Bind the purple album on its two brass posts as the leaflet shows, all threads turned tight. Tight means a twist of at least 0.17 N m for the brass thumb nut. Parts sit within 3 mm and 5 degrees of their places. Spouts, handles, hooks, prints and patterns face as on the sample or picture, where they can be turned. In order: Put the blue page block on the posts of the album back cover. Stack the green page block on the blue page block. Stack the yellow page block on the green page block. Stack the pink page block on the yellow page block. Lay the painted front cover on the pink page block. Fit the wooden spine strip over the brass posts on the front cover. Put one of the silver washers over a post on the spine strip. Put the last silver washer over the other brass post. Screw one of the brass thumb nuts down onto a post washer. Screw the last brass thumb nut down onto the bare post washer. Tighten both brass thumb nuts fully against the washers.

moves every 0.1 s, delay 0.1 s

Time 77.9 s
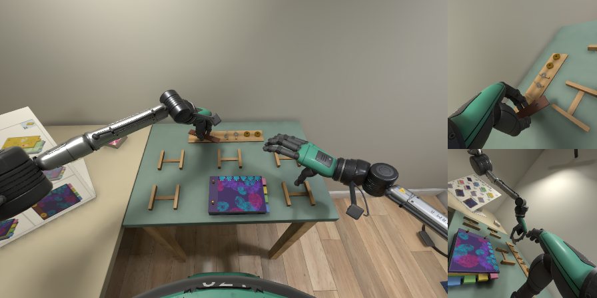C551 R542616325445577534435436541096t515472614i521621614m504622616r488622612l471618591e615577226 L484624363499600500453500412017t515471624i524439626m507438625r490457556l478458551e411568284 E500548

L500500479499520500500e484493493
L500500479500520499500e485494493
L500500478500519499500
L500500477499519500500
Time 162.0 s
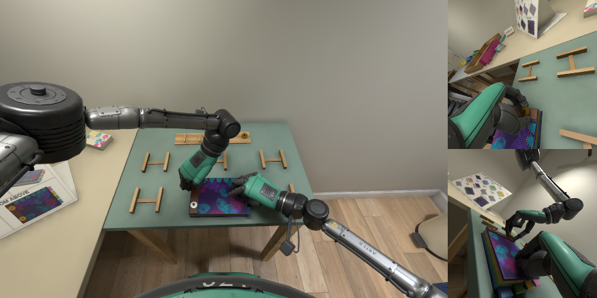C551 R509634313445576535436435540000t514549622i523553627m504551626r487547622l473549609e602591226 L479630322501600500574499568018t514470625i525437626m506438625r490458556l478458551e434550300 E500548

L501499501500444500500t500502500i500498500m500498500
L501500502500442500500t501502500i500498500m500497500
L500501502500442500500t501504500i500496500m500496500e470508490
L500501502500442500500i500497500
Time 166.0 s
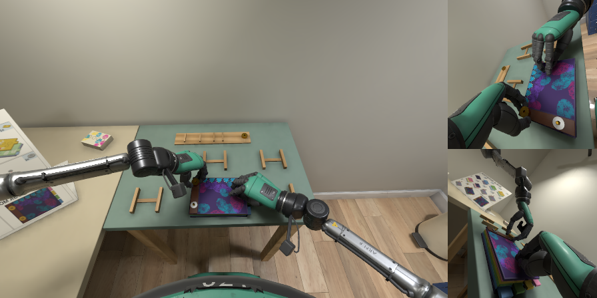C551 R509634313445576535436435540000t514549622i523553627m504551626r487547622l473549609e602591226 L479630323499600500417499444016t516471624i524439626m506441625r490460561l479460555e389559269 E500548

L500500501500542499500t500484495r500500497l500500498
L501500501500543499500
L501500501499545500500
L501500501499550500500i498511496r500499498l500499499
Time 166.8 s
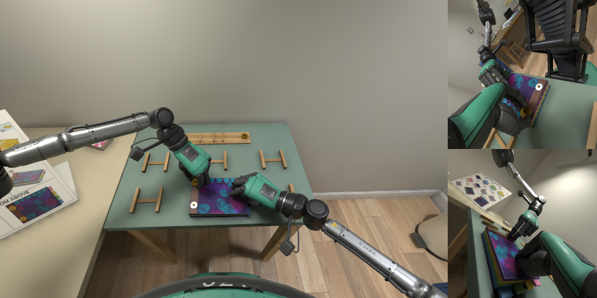C551 R509634313445576535436435540000t514549622i523553627m504551626r487547622l473549609e602591226 L480630323501600501438500579015t516471624i524439626m506442625r490459557l478459552e409561287 E500548

L501499499499559501500e546492527
L501499500499558501500t499484495r500498499
L500499500499558501500e540489518
L500499500500558501500
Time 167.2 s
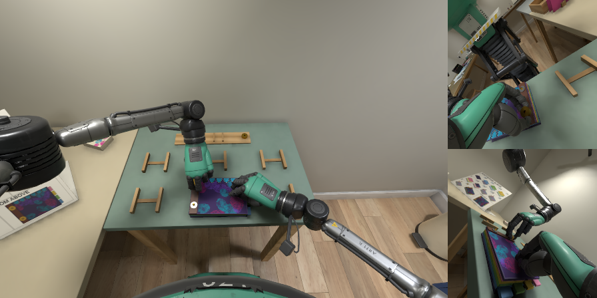C551 R509634313445576535436435540000t514549622i523553627m504551626r487547622l473549609e602591226 L480631322501600500505500600016t516471624i524439626m506442625r490457556l478459551e425558296 E500548

L500498500500559501500
L500498500500559501500e520487508
L500498501500552501500e516478509
L500498501500531502500
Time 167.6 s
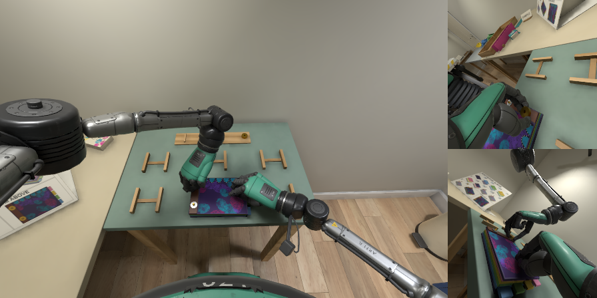C551 R509634313445576535436435540000t514549622i523553627m504551626r487547622l473549609e602591226 L479631322501600500574499567016t516471624i524439626m506441625r490457556l478459551e434552299 E500548

L501498501500512501500
hold
hold
Lt500490497i499507498m500504498
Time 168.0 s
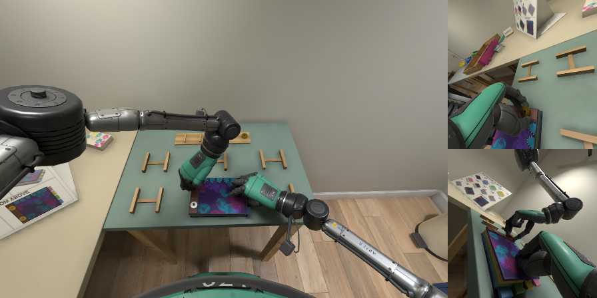C551 R509634313445576535436435540000t514549622i523553627m504551626r487547622l473549609e602591226 L480631322501600500581499559016t515471624i524439626m506441625r490457556l478459551e435550300 E500548

L501497500500496501500t500498500i500502500m500501500
L501497500500477501500t500501500i500499500m500499500
L501498501500456500500t500501500i499499500m500499500e492507497
L501500501500445499500t500502499i499499499m500498499
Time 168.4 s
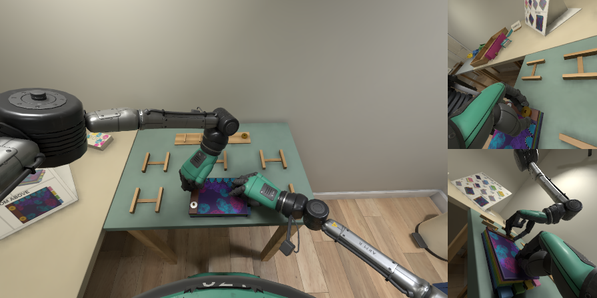C551 R509634313445576535436435540000t514549622i523553627m504551626r487547622l473549609e602591226 L480630322500600500560500580019t515472624i525437626m506440625r490457556l478459551e433552299 E500548

L501501502500443500500t500502500i500498500m500497500
L500502502500442500500t500503500i500497500m500497500e470508490
L500501502500442500500i500497500m500498500
L499501502500442499500t501500500i500497499m500497500r500501502l500501501
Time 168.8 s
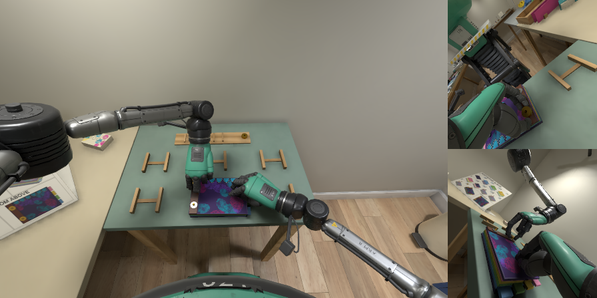C551 R509634313445576535436435540000t514549622i523553627m504551626r487547622l473549609e602591226 L480630322499600500482500598025t515475624i524434626m506436625r490457556l478459551e422555296 E500548

L499501501500442499500t500498500m500497500r500503504l501503503e454502479
L499501501501442500500i499500499r500502506l501502505
L500500502501443500500i499500500r500501504
L499500502501443499500e458494471
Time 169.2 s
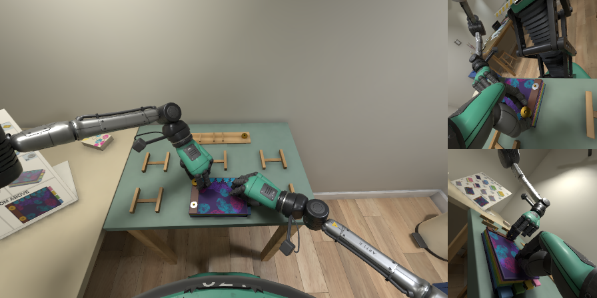C551 R509634313445576535436435540000t514549622i523553627m504551626r487547622l473549609e602591226 L480630323499600500416499554025t515473624i524433625m506434625r490459561l479461556e404556286 E500548

L499501501501444499500r500500502l500500502
L499500501501449499500r500500502
L499500500501456499500r500500502l500500502
L500500500501460500500r500500502l500500502
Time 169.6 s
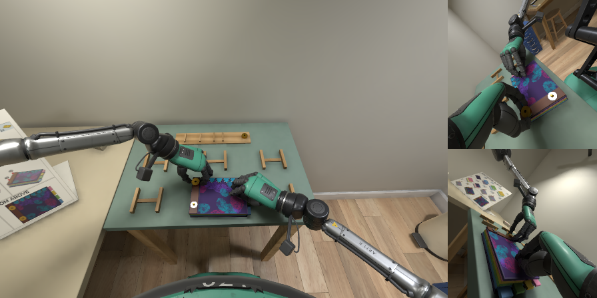C551 R509634313445576535436435540000t514549622i523553627m504551626r487547622l473549609e602591226 L479630323499600500401499485025t515473624i523433625m506433625r490459564l478461558e392552277 E500548

L501500499500461500500r500500502e488509482
L501500499500460499500e492526477
L500501499500458500500e497538474
L499501500501451500500e505544476
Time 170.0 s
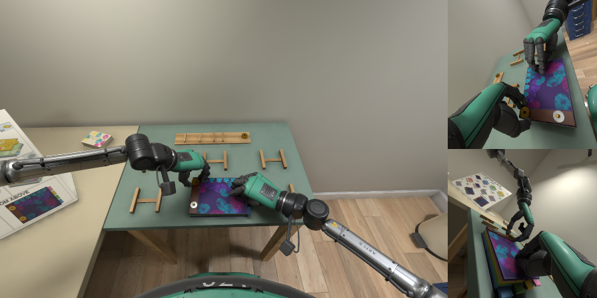C551 R509634313445576535436435540000t514549622i523553627m504551626r487547622l473549609e602591226 L479630323500600499424499435025t515473624i523433625m506433625r490459565l478461559e389560269 E500548

L499500501501445500500
L499500501501442500500
L500499501501441501500
L500500500500441501500
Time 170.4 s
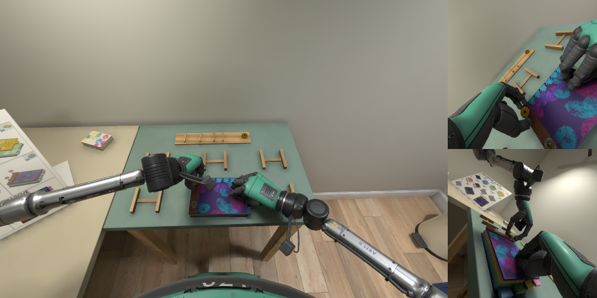C551 R509634313445576535436435540000t514549622i523553627m504551626r487547622l473549609e602591226 L479630323501600500503500400025t515473624i523433625m506433625r490459565l478461559e397576266 E500548

L500500499500448501500
L500501498500469501500e528517508
L500501499499488502500
L499501500
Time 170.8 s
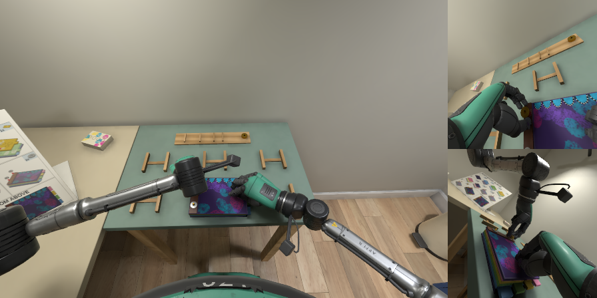C551 R509634313445576535436435540000t514549622i523553627m503551626r487547622l473549609e602591226 L479629323501600501540500408025t515473624i523433625m506433625r490459565l478461559e408584268 E500548

hold
hold
L500502501
Lt500496500i500504500m500504500
L500502501
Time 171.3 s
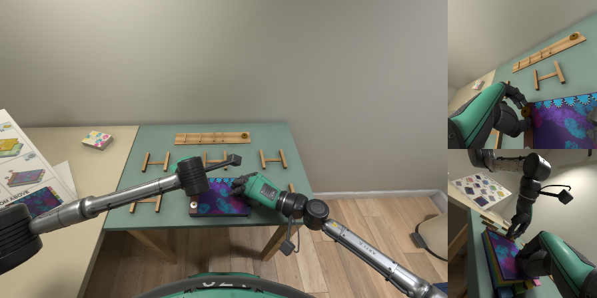C551 R509634313445576535436435540000t514549622i523553627m503551626r487547622l473549609e602591226 L479630323500600500540500409024t515473624i523433625m506434625r490459565l478461559e409584269 E500548

L500501501500504500500t500496500i500504500m500504500
L500501502500522500500t500501500i500504500m500505500
L500501502499543500500i500505500m500499500
L500501502499555499500t501491498i500503499m500502499
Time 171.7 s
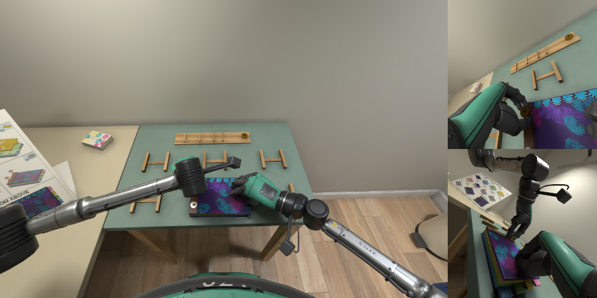C551 R509634313445576535436435540000t514549622i523553627m503551626r487547622l473549609e602591226 L479630323500600500522500402020t515473625i524437625m506438625r490459565l478461559e402580267 E500548

L500500501499558499500t502481495i499505498m499506497r500500497l501499498e462463492
L501501500499558499500t502475492i498509497m499510496
L501501501499557499500t501478492i498509497r500500497l501499497e480463505
L501500502500552498500t501478492i498511496m500510496r500500497
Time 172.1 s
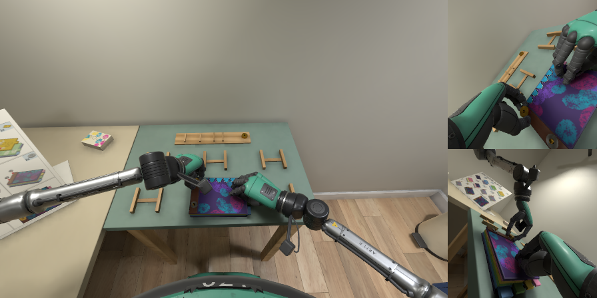C551 R509634313445576535436435540000t514549622i523553627m503551626r487547622l473549609e602591226 L479630323499600499444499417016t516469624i523438625m506439625r490459563l479460557e390565266 E500548

L501500503500546498500l500500498
L501500502500543499500r500500497l500500498
L501500502499543500500t500478492l500500498
L502500502499544499500i499510497r500499497l500499498
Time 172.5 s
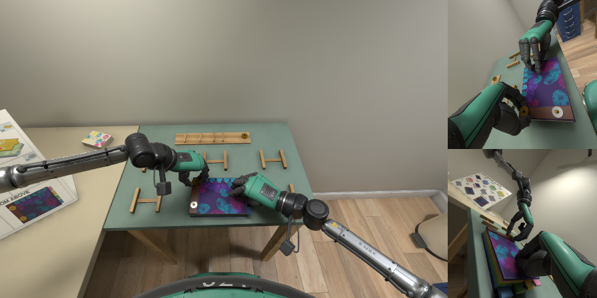C551 R509634313445576535436435540000t514549622i523553627m503551626r487547622l473549609e602591226 L479631323499600500405499468015t516469624i523438625m506439625r490459560l479460555e391559272 E500548

L502500502499548499500
L502499501499553499500r500499498l500499498
L503499500499557499500
L503499500499558500500t499479492r500499498l500499498e542502533
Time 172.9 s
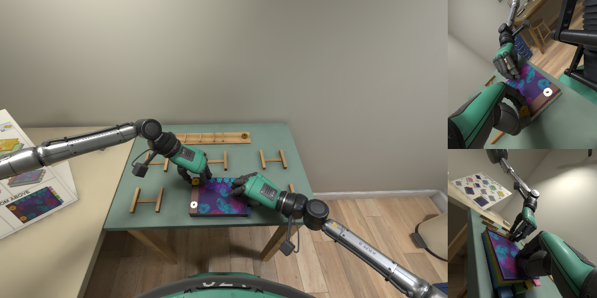C551 R509634313445576535436435540000t514549622i523553627m503551626r487547622l473549609e602591226 L480631323500600500407500536015t516469624i524438625m506439625r490458557l478459552e402562281 E500548

L503500499499558500500
L502499499499558500500
L502499499499558500500e545490526
L502499499499558501500
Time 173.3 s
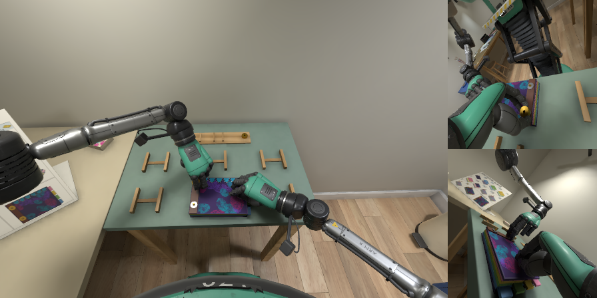C551 R509634313445576535436435540000t514549622i523553627m503551626r487547622l473549609e602591226 L480630322501600500471500596015t516470624i524439625m506440625r490458556l478458551e419560292 E500548

L501499499500558501500
L501498498500558501500e531490512
L501498499499558501500
L500498499499558501500t497478492r499499500e520479510
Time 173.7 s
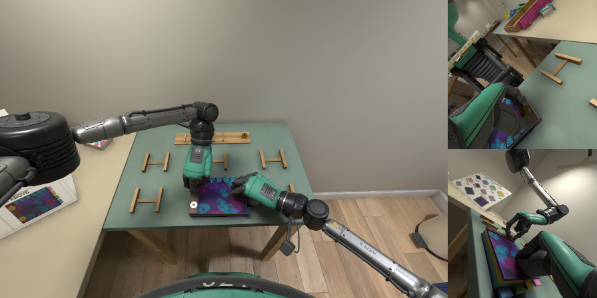C551 R509634313445576535436435540000t514549622i523553627m504551626r487547622l473549609e602591226 L480631322501600501540499592015t516469624i524438625m506440625r490458556l478458551e431556297 E500548

L500498500500542501500
L500498500500521501500
hold
hold
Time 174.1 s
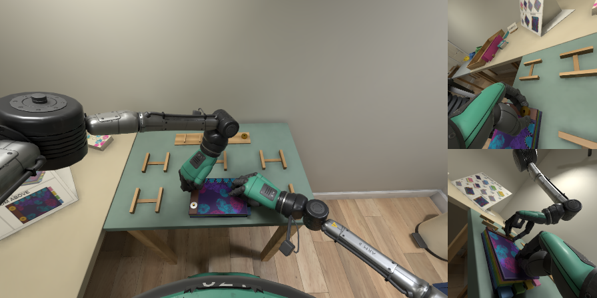C551 R509634313445576535436435540000t514549622i523553627m504551626r487547622l473549609e602591226 L479631322501600500578500563015t515469624i524438625m506439625r490457556l478458551e434552299 E500548

L500498500t498481494i498509497m500508497
L500497500500496500500t499491498i499504499m500504499
L501497500500477500500t500501500i500499500m500500499e496502499
L501498500500456500500m500499500
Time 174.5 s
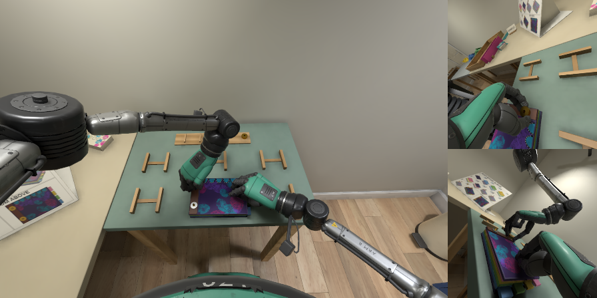C551 R509634313445576535436435540000t514549622i523553627m504551626r487547622l473549609e602591226 L479631322500600500575500566017t515470624i524438625m506439625r490457556l478458551e434553299 E500548

L502499501500444500500t500501500i500498500m500498500
L501500501500442500500t500502500i500499500m500497500e475508492
L500501502500442500500t501504500i500496500m500496500
L500502502500441500500t501506500i500494500m500494500r500502503l501502502
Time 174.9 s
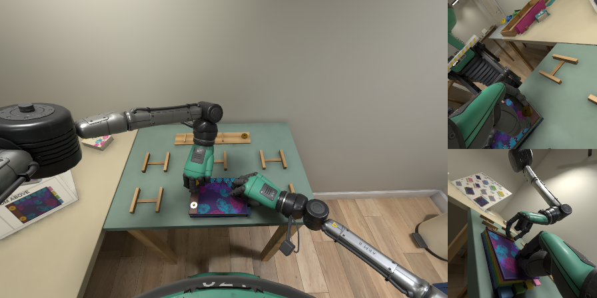C551 R509634313445576535436435540000t514549622i523553627m504551626r487547622l473549609e602591226 L480630322500600500497500600023t515473624i524434626m506436625r490457556l478458551e425556296 E500548

L499502502500441499500t500504500i499495500r500501503l500501503e456505481
L499501502501441499500t500502500m500496500r500502507l501502506
L499500502501441500500r500500504l500501503
L500501501500442500500r500501503e456497471
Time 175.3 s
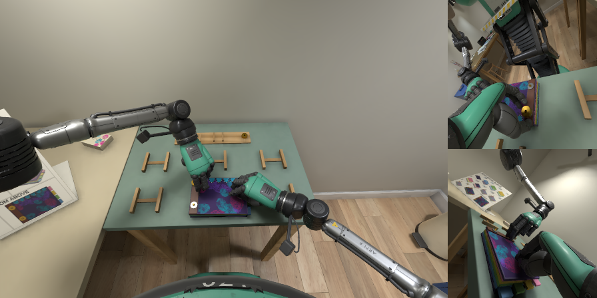C551 R509634313445576535436435540000t514549622i523553627m504551626r487547622l473549609e602591226 L480630323499600500424499565032t515477624i523430626m506430625r490459562l478460556e407557287 E500548

L499501501501443499500i500501500r500500502l501501503
L499501502501444499500
L499501501501449499500r500500502e473488478
L499500500501456499500r500500502
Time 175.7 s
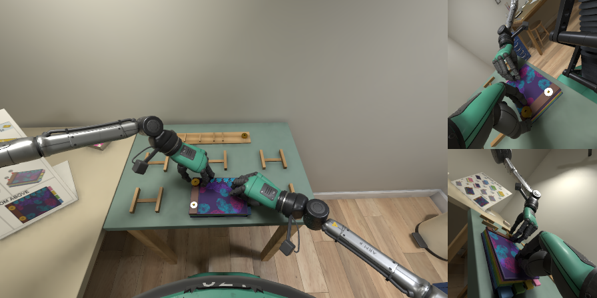C551 R509634313445576535436435540000t514549622i523553627m503551626r487547622l473549609e602591226 L480630323499600499400499492032t515477624i523430626m506430625r490459564l479461559e393554277 E500548

L500500500501460500500l500500501e486502482
L501500499500460500500e491520478
L501500500500458500500r500501501e495532476
L499501500501456500500e501537477
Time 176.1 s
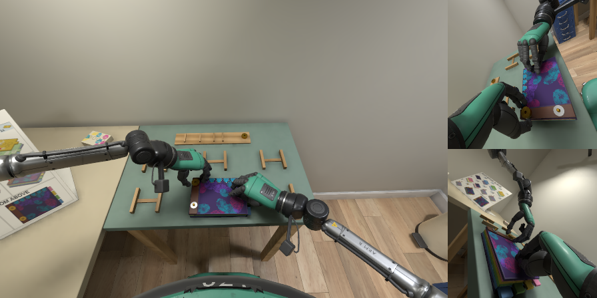C551 R509634313445576535436435540000t514549622i523553626m503551626r487547622l473549609e602591226 L480630323500600499420499440032t515477624i523431626m506430625r490459566l479461559e389560269 E500548

L498501501501451500500
L499500501501446500500
L500500501501442501500
L500500500501446501500
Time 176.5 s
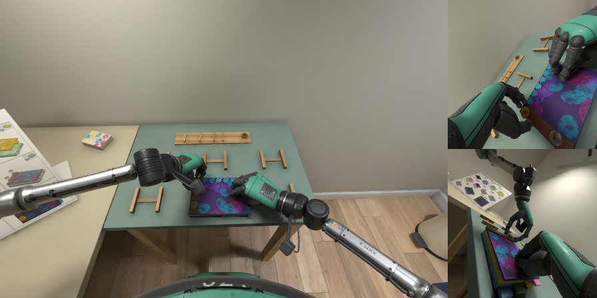C551 R509634313445576535436435540000t514549622i523553626m503551626r487547622l473549609e602591226 L479630323501600500481500402032t515477624i523431626m506430625r490460566l479461560e395574265 E500548

L500500500501466501500
L500500500500487501500
hold
hold
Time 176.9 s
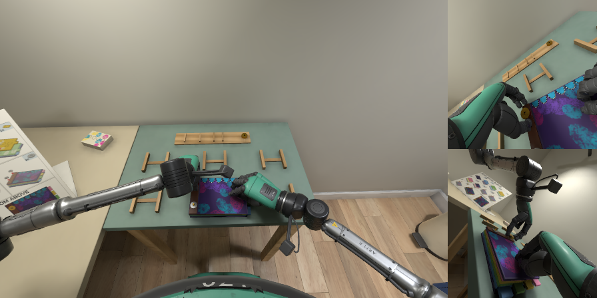C551 R509634313445576535436435540000t514549622i523553626m504551626r487547622l473549609e602591226 L479630323501600501511500401032t515477624i523431626m506430625r490460566l479461560e401580266 E500548

hold
L500501501i500501500
L499502500t500495500i500506500m500505500
L499503500
Li500506500
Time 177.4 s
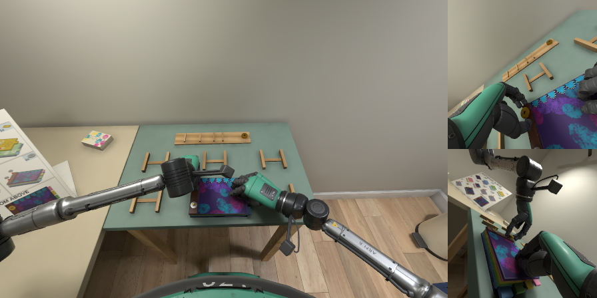C551 R509634313445576535436435540000t514549622i523553626m503551626r487547622l473549609e602591226 L479630323500600500511500401027t515475624i523434626m506432625r490460566l479461560e401580266 E500548

L500501500t500496500i500506500m500505500
Lt500496500i500506500
L500501501500501500500t500501500i500501499m500505500
L500501501499511500500i500501499m500505500e491491500
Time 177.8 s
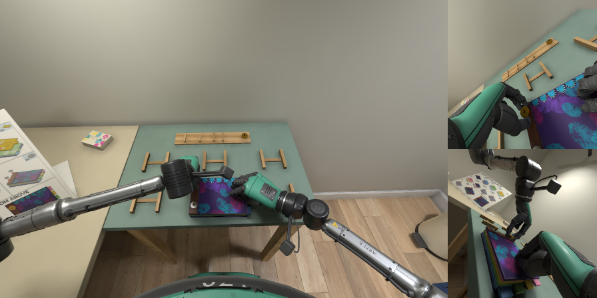C551 R509634313445576535436435540000t514549622i523553626m503551626r487547622l473549609e602591226 L479630323500600500511500401019t515472625i524438627m506438625r490460566l479461560e401580266 E500548

L501501501499522500500m500505500
L501501501500528500500t500493499i499505499m500502499
L501501501500529500500t501481495i498510497m500506496r500499498l500499498
L501501500500529500500t502471490i498515495m500510494r500500497l501500497
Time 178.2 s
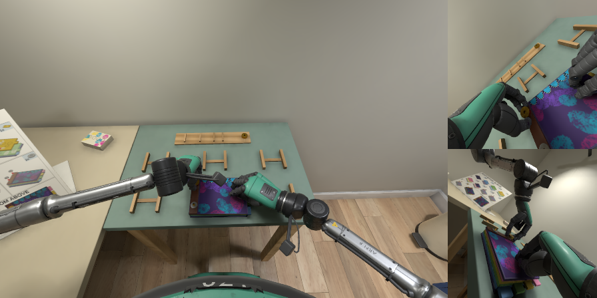C551 R509634313445576535436435540000t514549622i523553626m504551626r487547622l473549609e602591226 L479630323500600500481500402018t516472625i524438626m506441625r490460566l479461560e395573265 E500548

L502501501500527499500t501469488i498517494m500513494l501499497
L502501501500518499500r500500497l501499497
Lr500500497
Lt499470488i496516494l500500498
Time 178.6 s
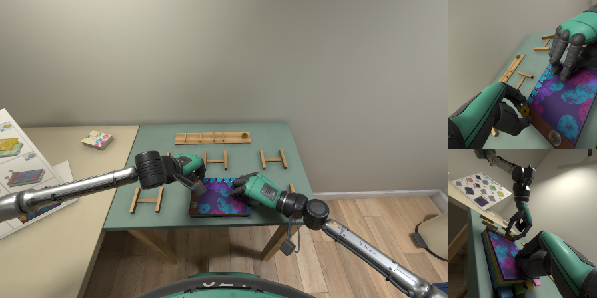C551 R509634313445576535435435540000t514549622i523553626m503551626r487547622l473549609e603591226 L479630323500600501452501412014t518470624i525439625m506443624r490460562l479460555e391569264 E500548

Lr500500497l500500498
L502501501499502500500
L502501501499511500500r500499497l500499498
L502501500499520500500e495487505
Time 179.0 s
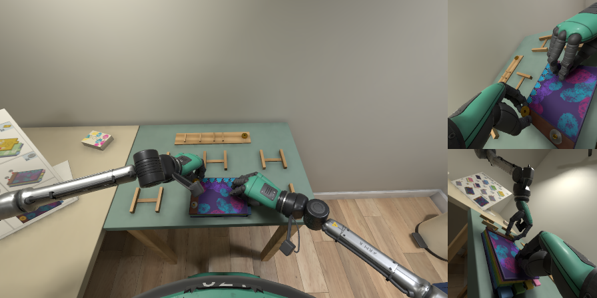C551 R509634313445576535435435540000t514549622i523553626m503551626r487547622l473549609e602591226 L479630323500600500447500415014t518470624i524439626m506443624r490460559l479460553e391568264 E500548

L502501500500516500500
L502501501500507500500t498470487m499511494r500499498l500499498
hold
hold
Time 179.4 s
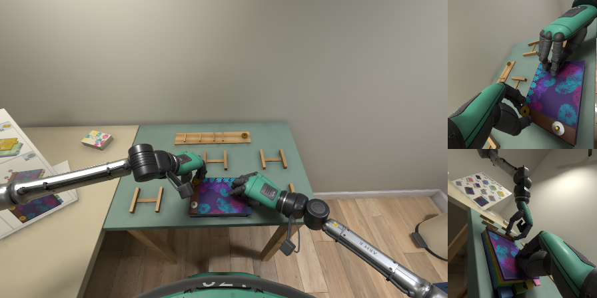C551 R509634313445576535435435540000t514549622i523553626m503551626r487547622l473549609e603590226 L479630323500600500435500424014t518470624i524439626m505443624r490458557l478458551e390565266 E500548

L502501501499511500500t497470488r499499499
L502501501499521500500
L502501501500517500500
hold
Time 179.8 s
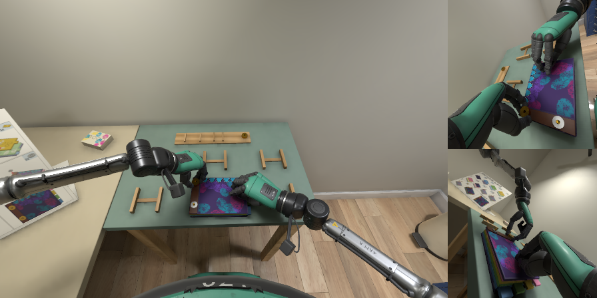C551 R509634313445576535436435540000t514549622i523553626m503551626r487547622l473549609e603590226 L479630323500600500422500438014t517470624i524439625m505443624r489458556l478458551e389563267 E500548

hold
hold
L501501501499512500500
L501501502499521500500
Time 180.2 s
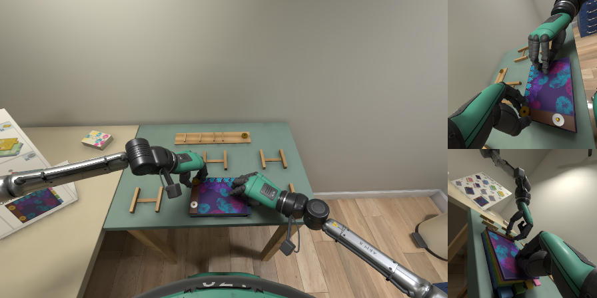C551 R509634313445576535436435540000t514549622i523553626m503551626r487547622l473549609e603590226 L479630323500600500418500442014t517470624i524439626m505443624r489458556l478458551e389562267 E500548

L501501502500517500500t497470488r500499500
Lm501510496
hold
hold
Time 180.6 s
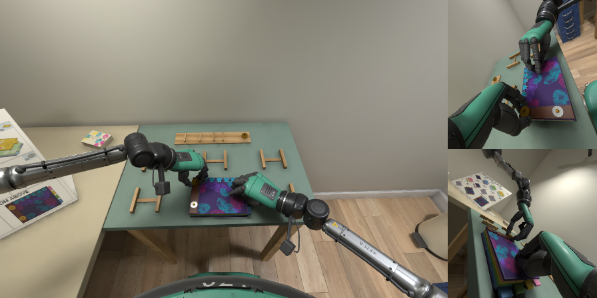C551 R509634313445576535436435540000t514549622i523553626m503551626r487547622l473549609e603590226 L479630323500600500411500455014t516471624i524439626m505443624r490457556l478458551e389560269 E500548

L501501501499512500500
L501501500499524501500t506473489i497518493m500507496
L501501500499530501500
L502501499500528500500
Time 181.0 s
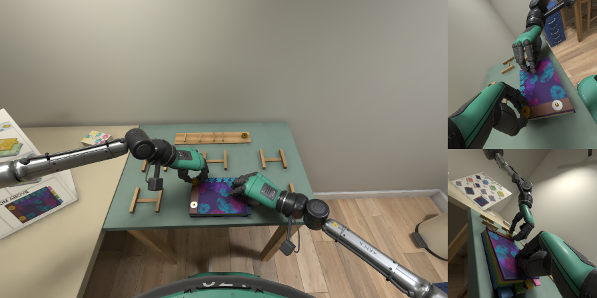C551 R509634313445576535436435540000t514549622i523553626m504551626r487547622l473549609e602590226 L479630324500600500402500479003t506462621i525440626m506448622r490457556l478458551e392560272 E500548

L501500498499518500500t511476490i496519493m500509496
L500500497499508500500t512478491
Lt512477491
L500501497t511475490i496519493m498508496
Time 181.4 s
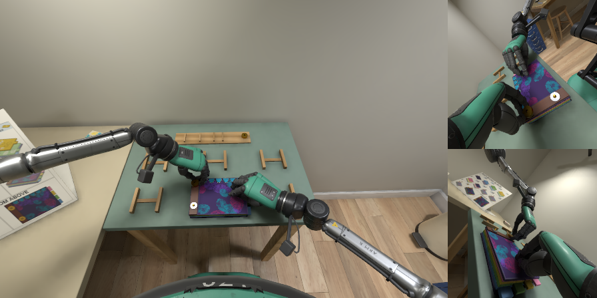C551 R509634313445576535436435540000t514549622i523553626m504551626r487547622l473549609e602590226 L480630323501600500400501495001t506461621i524441626m507450622r490457556l478458551e393561273 E500548

hold
Li496518493m498510495
hold
Lt509482492i497515494
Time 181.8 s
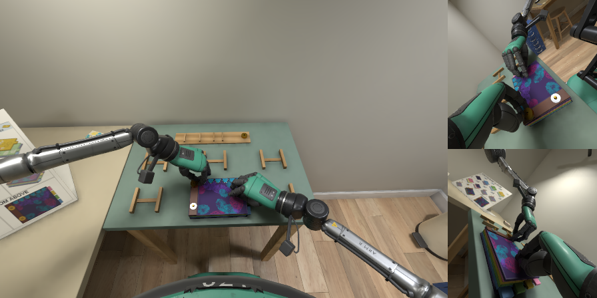C551 R509634313444576535436435540000t514549621i523553626m504552626r487547622l473549609e602591226 L480630323501600500400501495000t508455620i522445625m504447624r490457556l478458551e393561274 E500548

Lt508494498i500506497m502504497r500501502l501501502
Lt506512503i501491500m502490501r500502506l501502505
Lt505522504i501488500m501487501r501504507l501503506
Lt505524504i501488500m501486502r500501507l500501506
Lt507526504i500490500m501490501
